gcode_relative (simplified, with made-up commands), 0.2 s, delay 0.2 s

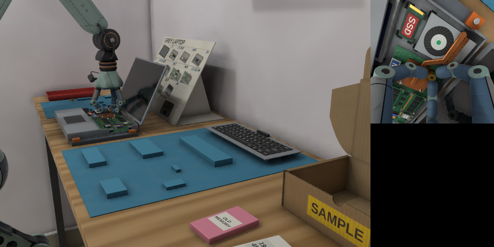R 398 59 23, -1 0 -100, 100 0 -1, 16, tips 0 -17 132, 14 7 133, -14 8 132. Base. Camera 99 -1183 345, 41 87 -28, 90 -43 -2

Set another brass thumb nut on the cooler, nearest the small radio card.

G91 G1 X-0.1 Y0.0 Z7.8 A0.0 B0.0 C0.0 S17.7
M100 (index) 1.0 0.9 0.0
